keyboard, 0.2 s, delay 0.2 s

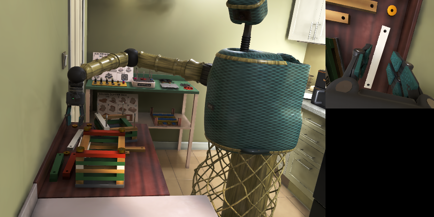R -395 511 1354, 1 98 -18, -100 0 -6, 46. Base. Camera 626, 2 29 96, 100 -9 0

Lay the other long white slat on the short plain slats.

> d1 f31 s2
